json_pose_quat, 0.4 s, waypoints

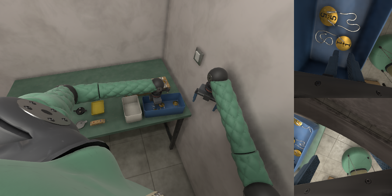R 736 76 248, 0 0 -100, 0 -100 0, 110. L 672 364 84, 0 0 -100, -68 -73 0, 20. Camera 128 51 901, 53 38 -76, 58 -82 0
{"right": {"position": [0.736, 0.076, 0.248], "rotation": [0.000, 1.000, 0.000, -0.001], "gripper": 0.110}, "left": {"position": [0.672, 0.364, 0.084], "rotation": [0.001, -0.930, 0.367, 0.001], "gripper": 0.020}}

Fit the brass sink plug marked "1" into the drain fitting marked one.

{"right": {"position": [0.736, 0.077, 0.248], "rotation": [0.000, 1.000, 0.000, 0.000]}, "left": {"position": [0.672, 0.364, 0.030], "rotation": [0.000, -0.932, 0.362, 0.001]}}
